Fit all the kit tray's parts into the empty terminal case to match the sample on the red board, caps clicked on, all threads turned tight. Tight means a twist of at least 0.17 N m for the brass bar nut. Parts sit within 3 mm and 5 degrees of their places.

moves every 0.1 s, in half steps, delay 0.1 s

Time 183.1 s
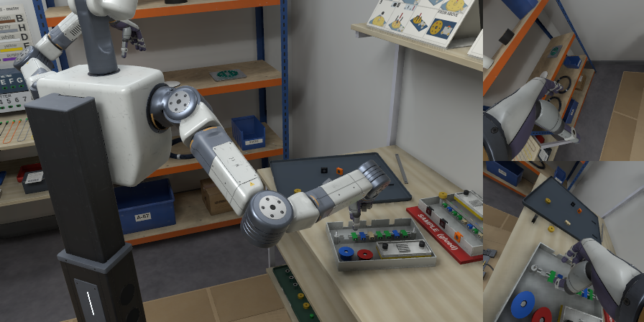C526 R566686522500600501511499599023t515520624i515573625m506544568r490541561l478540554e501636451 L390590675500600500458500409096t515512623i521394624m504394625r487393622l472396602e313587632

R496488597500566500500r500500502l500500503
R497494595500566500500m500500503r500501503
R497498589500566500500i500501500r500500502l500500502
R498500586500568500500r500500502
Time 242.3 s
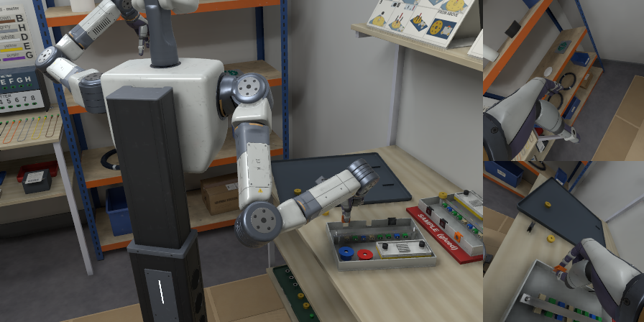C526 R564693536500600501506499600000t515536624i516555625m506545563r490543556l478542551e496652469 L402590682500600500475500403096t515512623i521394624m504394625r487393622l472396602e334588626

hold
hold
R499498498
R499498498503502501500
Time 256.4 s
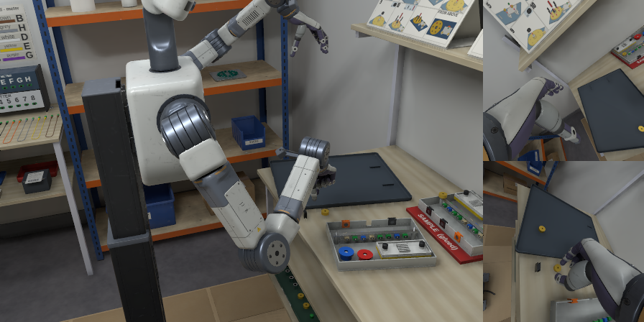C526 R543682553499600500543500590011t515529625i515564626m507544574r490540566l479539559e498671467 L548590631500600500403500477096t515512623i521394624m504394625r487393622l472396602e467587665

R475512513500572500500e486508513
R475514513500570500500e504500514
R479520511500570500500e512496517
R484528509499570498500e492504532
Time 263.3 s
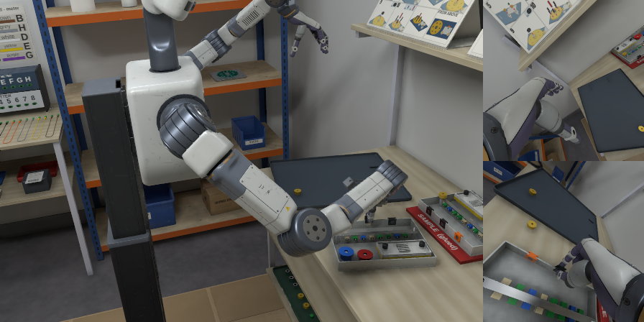C526 R582695536500600502504498600000t515536624i516556625m507545563r490543556l478542551e522651458 L549590631500600500403500477096t515512623i521394624m504394625r487393622l472396602e467587665

R500512500
R500510500
R500508500
R500506500
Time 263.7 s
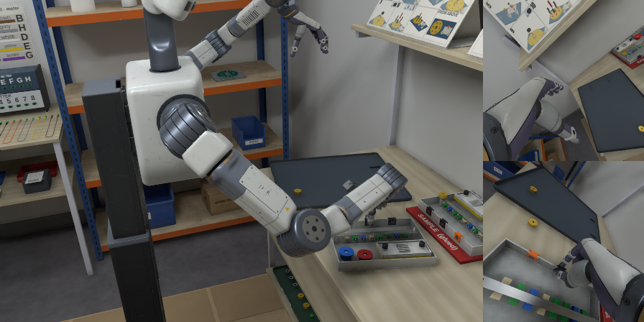C526 R582697536500600502504498600000t515536624i516556625m507545563r490543556l478542551e521652458 L549590631500600500403500477096t515512623i521394624m504394625r487393622l472396602e467587665

hold
hold
Rt502510497i502490497
R500498500t501503499i501497499
R500496500t500499500i500501500
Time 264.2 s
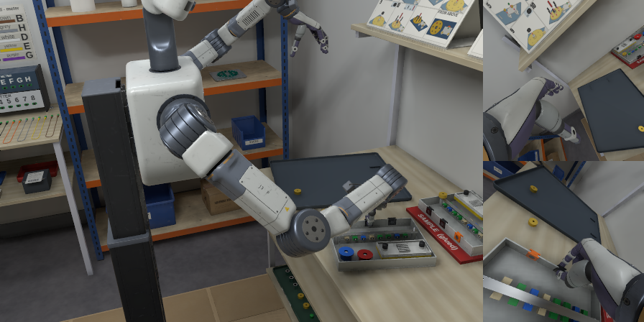C526 R582698536500600502504498600000t515536624i516556625m507545563r490543556l478542551e521652459 L548590631500600500403500477096t515512623i521394624m504394625r487393622l472396602e467587665

R500492500t500497500i499503500
R500474500t500495500i499505500
R496454502t500485500i499515499m500498503r500498504l501498502
R487436514500502500500t500488500i499513500m500499504r500499503l500499503
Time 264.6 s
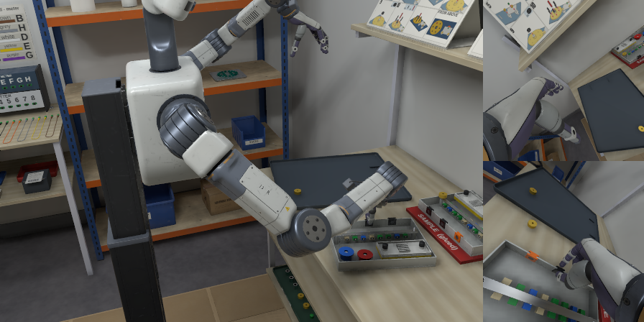C526 R581694536500600502504498600006t515532624i516561625m507545563r490543556l478542551e522652458 L549590631500600500403500477096t515512623i521394624m504394625r487393622l472396602e467587665

R471432534500506500500m499499507r500498507l501498506
R448444562500508500500m499500506r500500504l500499503
R427466584498510501500m500500506r500499503l501498503
R416486597498512501500m500500502r500500502l500499503
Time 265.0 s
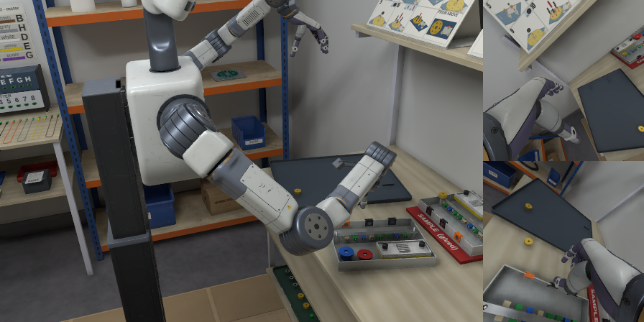C526 R575683544500600502508498600021t515522624i515572625m506544570r490541562l478540556e523650458 L549590631500600500403500477096t515512623i521394624m504394625r487393622l472396602e467587665

R413494601498512501500m500500502r500500502
R411498602500514500500m500500502r500500502
R414500598500514500500r500500502
R415500600500514500500
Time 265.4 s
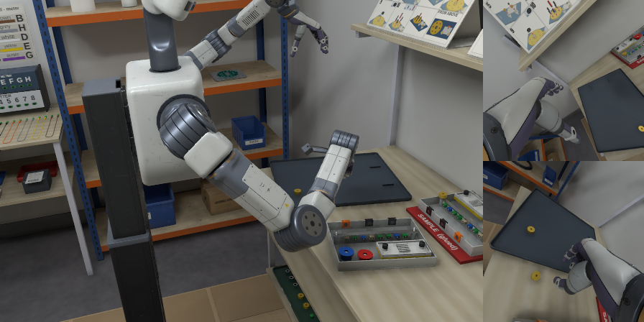C526 R558681563500600501517499598022t515521624i515573626m506543573r490541564l478539559e521655467 L549590631500600500403500477096t515512623i521394624m504394625r487393622l472396602e468587665

R413502601498512501500m500500501r500499501
R414508598498512501500
R420518591500512500500
R437538571500510500500
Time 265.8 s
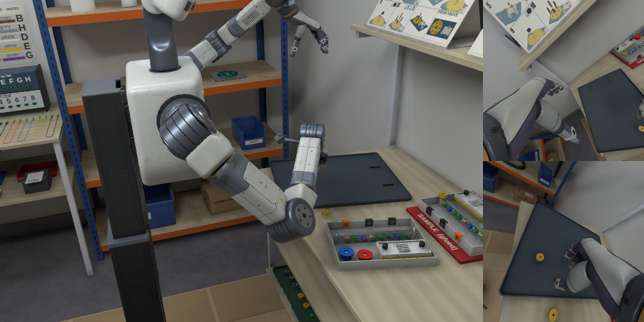C526 R541682583499600500526500597022t515521624i515573626m506543574r490540566l478539559e517659482 L549590631500600500403500477096t515512623i521394624m504394625r487393622l472396602e468587665

R459554546500506500500
R481558521
R494548507500502500500
R502526499
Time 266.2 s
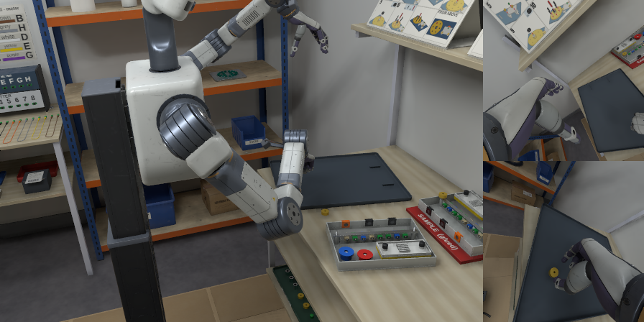C526 R534692592499600500529500596022t515521624i515573626m506543574r490540566l478539559e510663490 L548590631500600500403500477096t515512623i521394624m504394625r487393622l472396602e468587665

R500512500
hold
hold
hold
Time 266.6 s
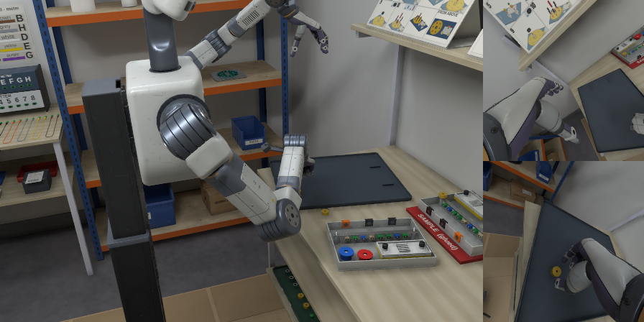C526 R534695592499600500530500595022t515521624i515573626m506543574r490540566l478539559e509664490 L549590631500600500403500477096t515512623i521394624m504394625r487393622l472396602e467587665

hold
hold
R502498499
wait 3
R499512498
R499522498499500498500
R499530498
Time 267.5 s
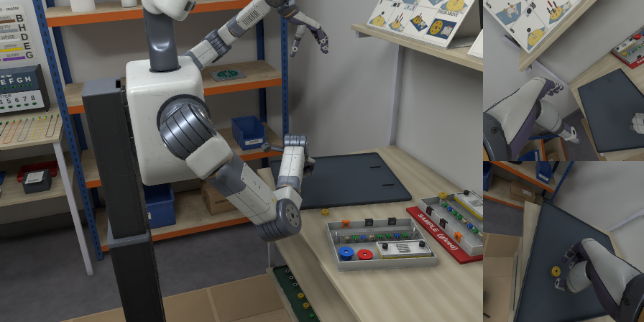C526 R534696591499600500530500595022t515521624i515573626m506543574r490540566l478539559e509664490 L549590631500600500403500477096t515512623i521394624m504394625r487393622l472396602e467587665

R500528500
R500522500
R500514500
hold
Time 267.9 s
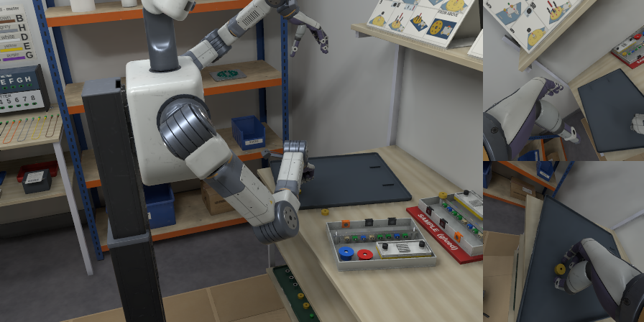C526 R534701591500600500530500595022t515521624i515573626m506543574r490540566l478539559e508665489 L549590631500600500403500477096t515512623i521394624m504394625r487393622l472396602e467587665

hold
hold
Rt500505500i500494500
Rt500510500
Ri500494500
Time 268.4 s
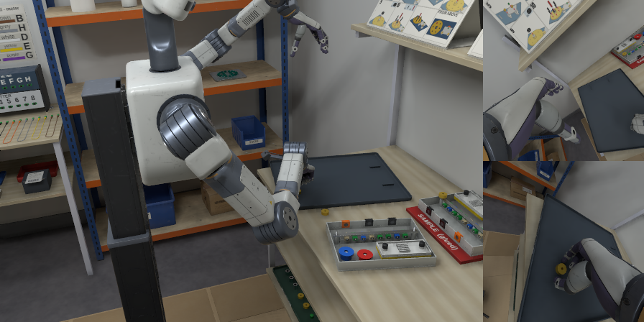C526 R534701591500600500530500595020t515522624i515572626m506543574r490540566l478539559e507665489 L549590631500600500403500477096t515512623i521394624m504394625r487393622l472396602e467587665

Rt500503500i500494500
Rt500499500i500498500
Rt501503499i501494498m500500499
Rt501508498i502491497m500500497r500500497l501501498
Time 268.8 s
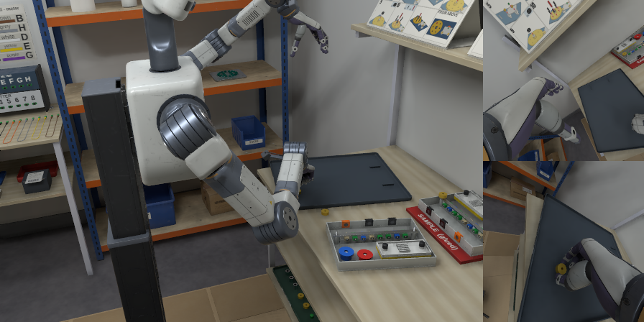C526 R534701591500600500530500595011t515529624i515565626m506543574r490540566l478539559e507665489 L549590631500600500403500477096t515512623i521394624m504394625r487393622l472396602e467587665

Rt501511497i502489497l501501497
R500496500i501491497m500500497r500500497
R500476500m500500497r500500497l501500498
R502450499m500500497r500500497l500500498
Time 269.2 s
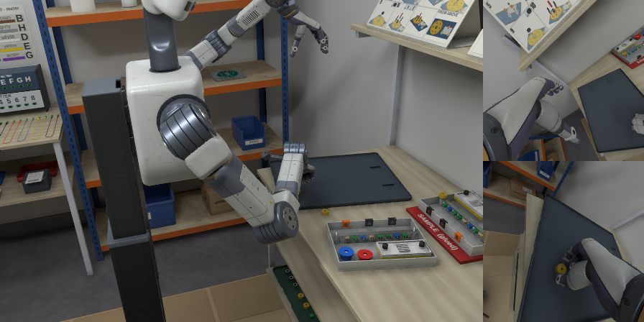C526 R534701591500600500530500595009t515530624i516563625m507543571r490540563l479540557e507665489 L549590631500600500403500477096t515512623i521394624m504394625r487393622l472396602e467587665

R508422494i501491498m500500497l500500498
R519408483500502500500m500500497r500500497l500500498
R546420456500504500500
R576442428500506500500i502490497m500500497r500501497l500501498
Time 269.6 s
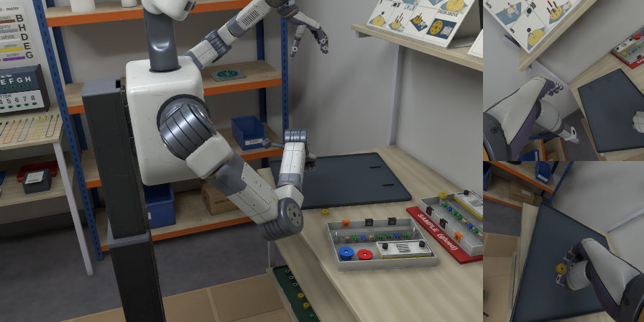C526 R535688590500600500530500595009t515530624i515564625m507544567r490540560l479540554e511662490 L548590631500600500403500477096t515512623i521394624m504394625r487393622l472396602e467587665

R596470409500508500500
R600484404500508500500
R600496404500508500500m500501498r500501499l500501499
R601500406498508501500
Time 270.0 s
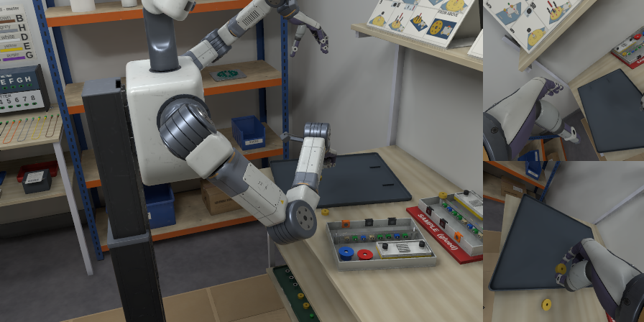C526 R554680572501600500536500593009t515530624i516563625m507544565r490541557l478541552e519658475 L549590631500600500403500477096t515512623i521394624m504394625r487393622l472396602e467587665

R602500404498508501500
R601500406500508500500r499501499l500501499
R602500404500510500500
R602500404500510500500
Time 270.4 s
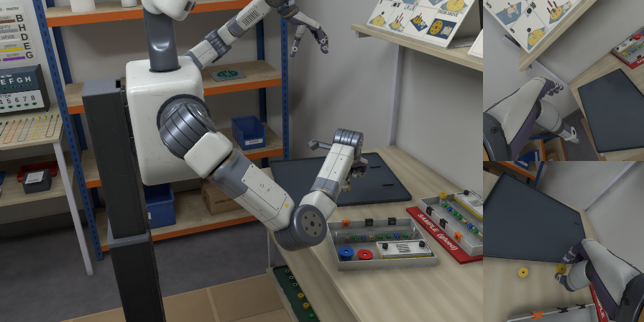C526 R574680553500600500541500591009t515530624i516563625m507545563r490542556l478542551e522653464 L549590631500600500403500477096t515512623i521394624m504394625r487393622l472396602e467587665

R600500404500508500500
R598500405499508498500
R600502404499508498500
R597508408500506500500
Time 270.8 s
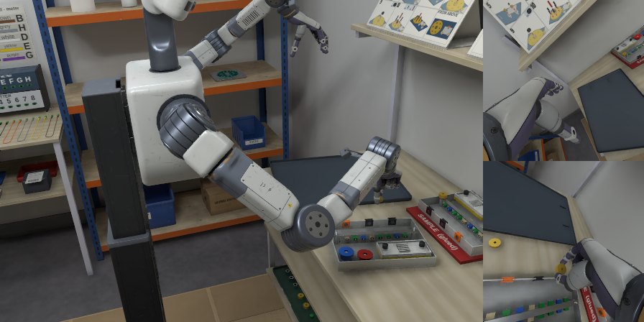C526 R591680536500600500545500589009t515530624i516563625m507545563r490542556l478542551e524649459 L549590631500600500403500477096t515512623i521394624m504394625r487393622l472396602e467587665

R583520420500504500500
R565532439499504498500
R537542464
R514542487
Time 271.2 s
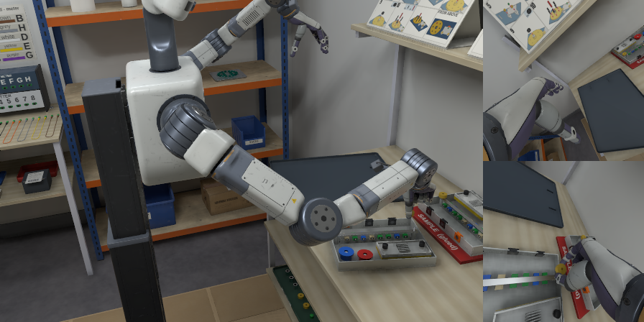C526 R607683520500600500548500588009t515530624i516563625m507545563r490542556l478542551e528644457 L549590631500600500403500477096t515512623i521394624m504394625r487393622l472396602e467587665

R500528500
hold
R500502500
hold
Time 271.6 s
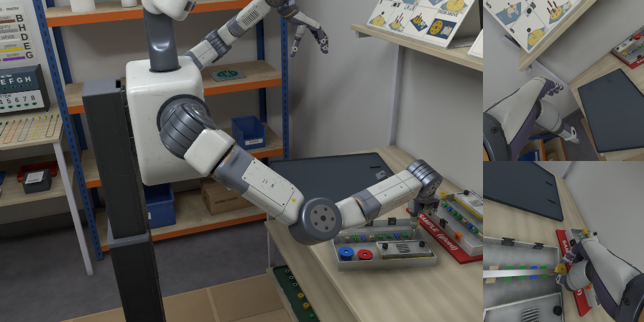C526 R609689518501600500549500587009t515530624i516563625m507545563r490542556l478542551e528645459 L549590631500600500403500477096t515512623i521394624m504394625r487393622l472396602e467587665

hold
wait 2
R501502502
R501506502499500503500
R501508502
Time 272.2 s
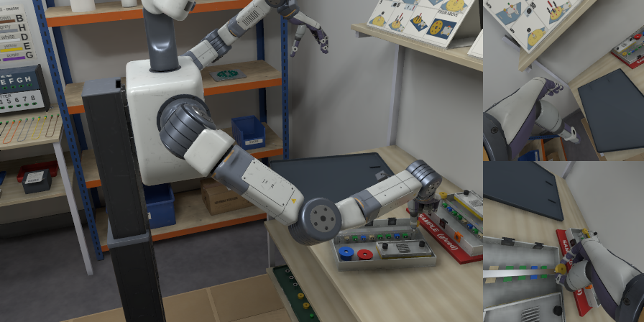C526 R609689518501600499549500587009t515530624i516563625m507545563r490542556l478542551e528645459 L549590631500600500403500477096t515512623i521394624m504394625r487393622l472396602e467587665

R500506500
R500504500
R500506500
R500506500
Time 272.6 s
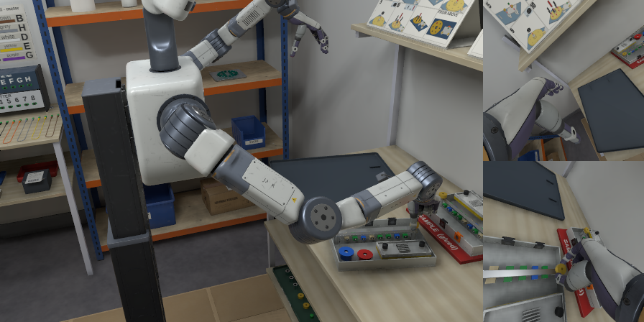C526 R609691519500600499549501587009t515530624i516563625m507545563r490542556l478542551e528645460 L549590631500600500403500477096t515512623i521394624m504394625r487393622l472396602e467587665

R500508500
R500506500
R500506500
hold
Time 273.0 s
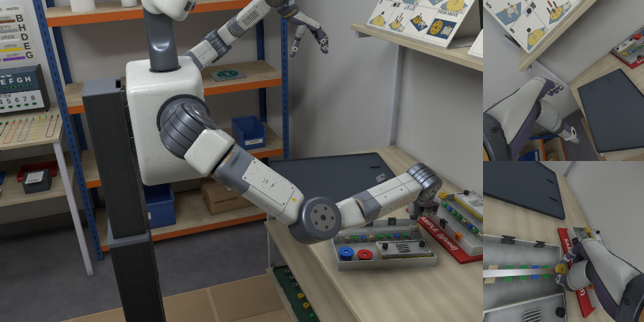C526 R610692518500600499549501587009t515530624i516563625m507545563r490542556l478542551e528645460 L549590631500600500403500477096t515512623i521394624m504394625r487393622l472396602e467587665

hold
hold
R498500501500530500500
R500500500500558500500
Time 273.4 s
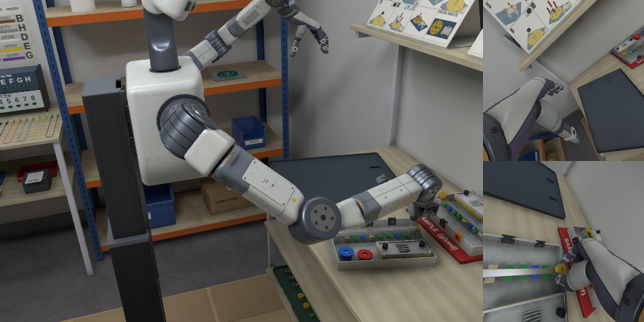C526 R610693518500600499549501587009t515530624i516563625m507545563r490542556l478542551e528645460 L549590631500600500403500477096t515512623i521394624m504394625r487393622l472396602e467587665

R500500500502574499500t503510498i501491498r500501500
R500500500499578498500
R500500500499580498500
R500500500500578500500
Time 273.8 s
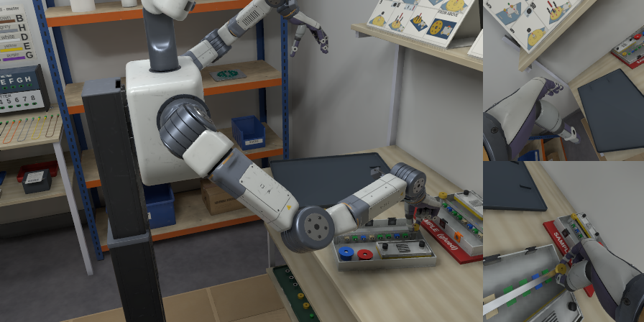C526 R609693518500600499585501553009t515530624i516564625m507545563r490543556l478542551e522652459 L548590631500600500403500477096t515512623i521394624m504394625r487393622l472396602e467587665

R500502500500578500500
R500500500498576501500
R498500501498578501500
R500502500500578500500
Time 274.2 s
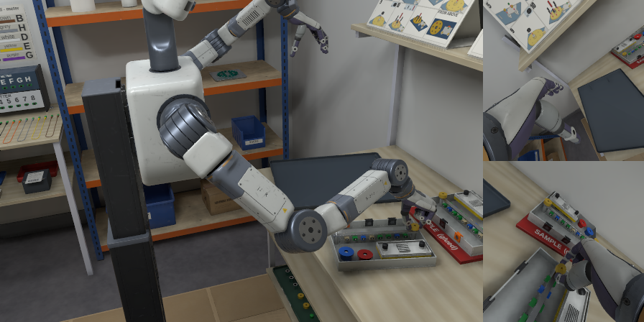C526 R610693518499600500600501510009t516530624i516564625m507545563r490543556l478542551e520655465 L548590631500600500403500477096t515512623i521394624m504394625r487393622l472396602e467587665

R501502502500578500500
R500500500498572501500
R498500501498548501500
R500500500498522501500
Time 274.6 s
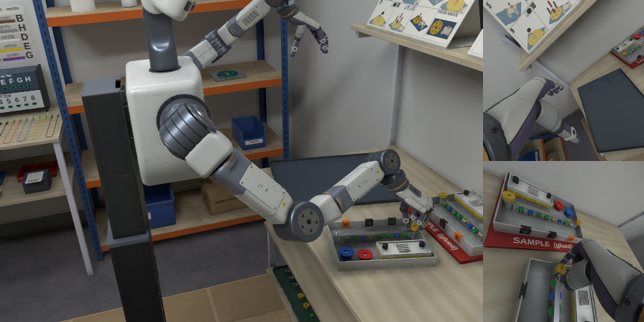C526 R610693518500600501592501460009t516530624i516564625m507545563r490543556l478542551e521656477 L548590631500600500403500477096t515512623i521394624m504394625r487393622l472396602e468587665

hold
hold
hold
Rt500504499i500496499m500500501r500500501l500500501
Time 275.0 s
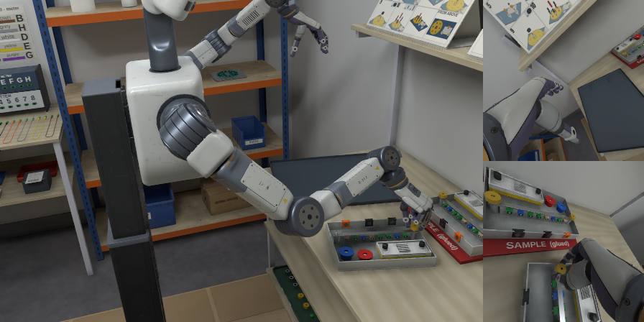C526 R609693518500600501587501451009t516530624i516564625m507545563r490543556l478542551e521655480 L548590631500600500403500477096t515512623i521394624m504394625r487393622l472396602e467587665

Rt500496500i500504500m500500502r500499502
Rt498495500i501505500m500500503r500499503l500499502
Rt494497500i507503500m500500503l501499502
Rt488502500i512498500m500500503r500500502l501499502
Rt486506500i514494500
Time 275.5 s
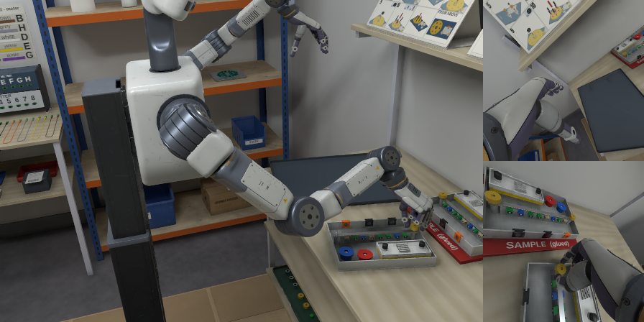C526 R610693518499600501587501451015t514526624i518568626m507545566r490542559l478541553e521655480 L549590631500600500403500477096t515512623i521394624m504394625r487393622l472396602e467587665

Rt490508500i509493500r500500501l500500501
Rt498508500i502492499m500500501r500500501l500500501
Rt505510499i496490498r500500501
Rt508510499i494489498m500500501r500500501
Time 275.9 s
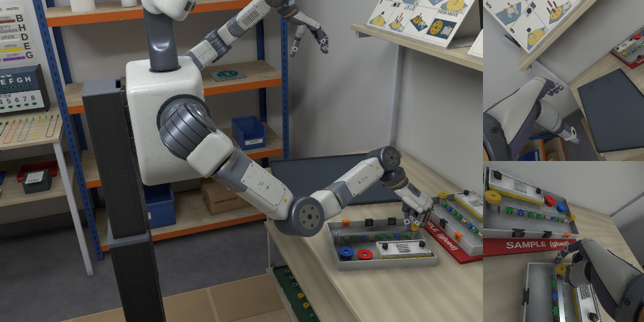C526 R610693518499600501587501451004t501533624i531561625m507544568r490542560l478541554e521655480 L549590631500600500403500477096t515512623i521394624m504394625r487393622l472396602e467587665

Rt508506499i495493498
Rt508505499i495494498m500500501r500500501l500500501
Rt509505499
Rt510506498i494495497
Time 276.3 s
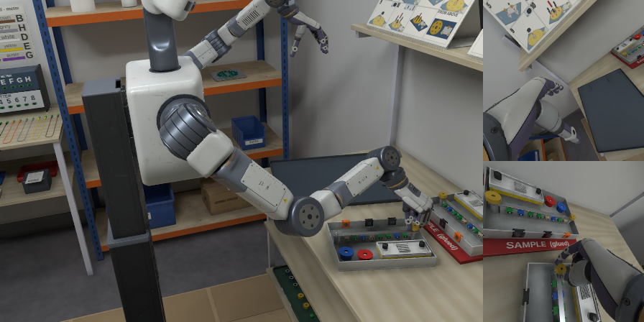C526 R610693518499600501587501451002t504535624i527559626m507544569r490542561l478541555e521655480 L549590631500600500403500477096t515512623i521394624m504394625r487393622l472396602e467587665

Rt511506498i494494497
Rt511507498i493494497l501500500
Rt511508497i494492497
Rt510510497i495491497
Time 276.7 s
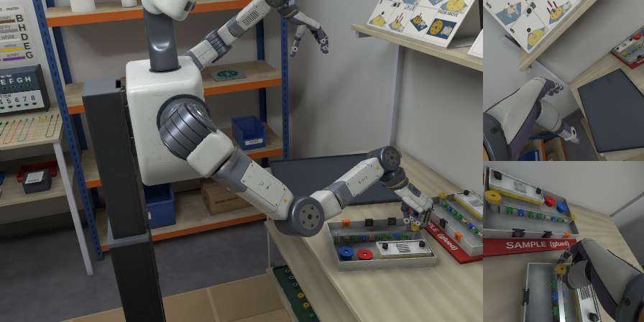C526 R610693518499600501587501451007t509531624i521562626m507544569r490542562l478541556e521655480 L549590631500600500403500477096t515512623i521394624m504394625r487393622l472396602e467587665

Rm500500501
Rt504500500i498501500
Rt502497500i499504500
Rt501496500i499505500
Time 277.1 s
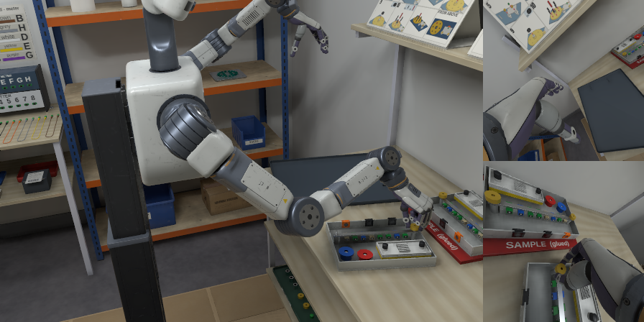C526 R609693518499600501587501451010t516529625i515565626m507544570r490542562l478541556e521655480 L549590631500600500403500477096t515512623i521394624m504394625r487393622l472396602e467587665

Rt496497500i504503500
Rt489500500i510500500
Rt485505500i515495500
Rt486507500i513493500
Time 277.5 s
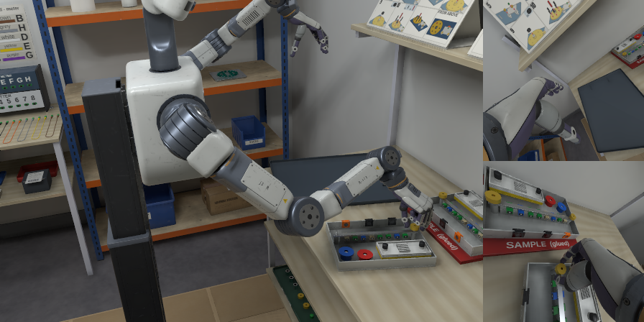C526 R609693518499600501587501451015t513526625i519568626m507545570r490542562l478541556e521655480 L549590631500600500403500477096t515512623i521394624m504394625r487393622l472396602e467587665

Rt494508499i506492499
Rt502510499i498491498
Rt508511499i494489498
Rt509507500
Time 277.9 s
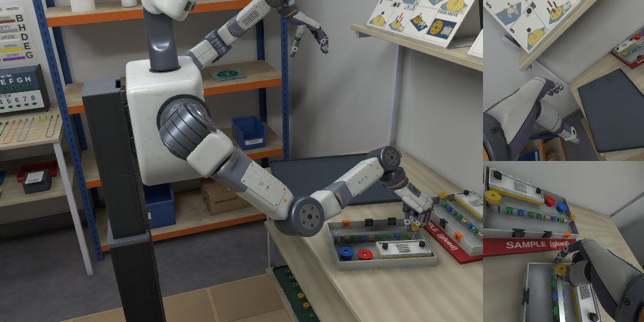C526 R609693518499600501587501451001t502535624i530559625m507544570r490542562l478541556e521655480 L549590631500600500403500477096t515512623i521394624m504394625r487393622l472396602e467587665

Rt509506499i495493498
Rt509506499
Rt510506498i494494497
Rt511506498i494494497
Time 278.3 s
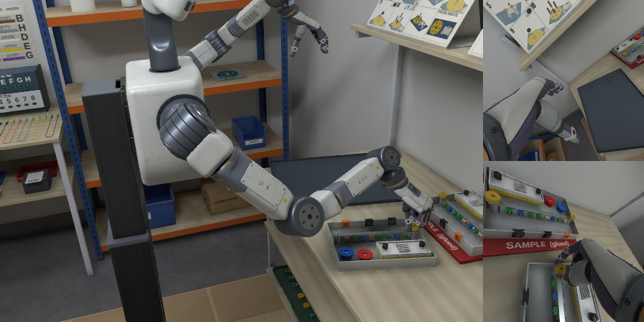C526 R610692518499600501587501451002t504535624i527559626m507545570r490542562l478541556e521655480 L548590631500600500403500477096t515512623i521394624m504394625r487393622l472396602e467587665

Rt512507498i493494497
Rt512508497i494493497
Rt511509497i494491497
Rt509510497
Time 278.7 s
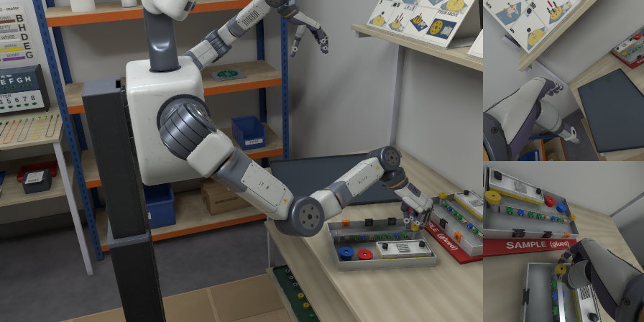C526 R610693518499600501587501451008t510531625i520563626m507545570r490542562l478541556e521655480 L549590631500600500403500477096t515512623i521394624m504394625r487393622l472396602e467587665

Rt505500500i497500500
Rt503498500i498503500
Rt502496500i499504500
Rt498497500i501503500
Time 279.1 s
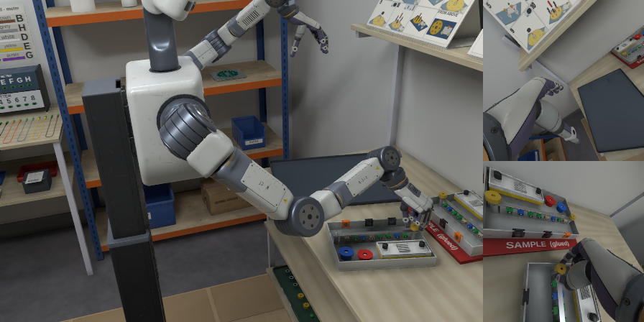C526 R609693518499600501587501451011t517529625i515565626m507545570r490542562l478541556e521655480 L549590631500600500403500477096t515512623i521394624m504394625r487393622l472396602e467587665

Rt492499500i508501500
Rt486503500i513497500
Rt485507500i514494500
Rt491508499i509493499
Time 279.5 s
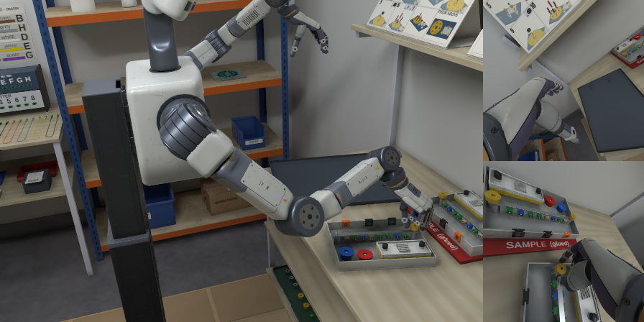C526 R609693518499600501587501451014t510527625i522567626m507545570r490542562l478541556e521655480 L549590631500600500403500477096t515512623i521394624m504394625r487393622l472396602e467587665

Rt499509499i501492499
Rt506510499i495490498
Rt508510499i494489498
Rt508506500i495493498
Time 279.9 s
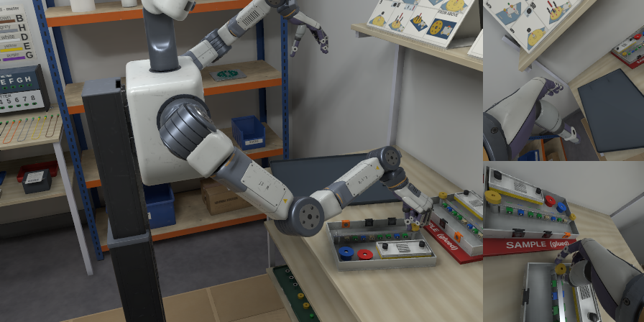C526 R609693518499600501587501451001t502535624i529559625m507545570r490542562l478541556e521655480 L549590631500600500403500477096t515512623i521394624m504394625r487393622l472396602e467587665

Rt509506499
Rt510506499i495494497
Rt510506498i494494497
Rt511506498i493494497
